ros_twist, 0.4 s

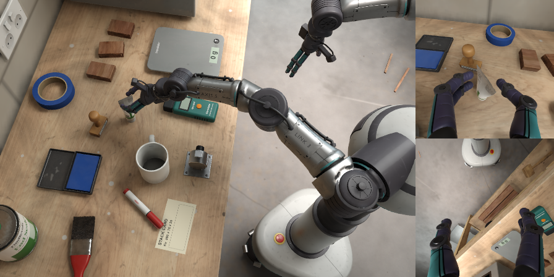R 326 10 1079, 0 0 -100, 0 100 0, 83, tips 0 -50 96, 8 49 97, -8 49 97. L 547 404 981, 55 59 -59, 73 -69 -1, 29, tips 0 21 96, 8 -20 97, -8 -20 97. Camera 19 583 1848, 33 -29 -90, -60 -80 4

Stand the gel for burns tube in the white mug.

right_twist: {linear: {x: 0.000, y: 0.000, z: 0.000}, angular: {x: 0.00, y: 0.00, z: 0.00}}
right_gripper: {position: 0.083}
right_thumb: {thumb_x: 0.000, thumb_y: 0.000, thumb_z: 0.000}
right_index: {index_x: 0.000, index_y: 0.000, index_z: 0.000}
right_middle: {middle_x: 0.000, middle_y: 0.000, middle_z: 0.000}
left_twist: {linear: {x: 0.001, y: 0.001, z: -0.004}, angular: {x: 0.00, y: 0.00, z: 0.00}}
left_gripper: {position: 0.016}
left_thumb: {thumb_x: 0.000, thumb_y: -0.011, thumb_z: 0.000}
left_index: {index_x: 0.000, index_y: 0.014, index_z: 0.000}
left_middle: {middle_x: 0.000, middle_y: 0.014, middle_z: 0.000}
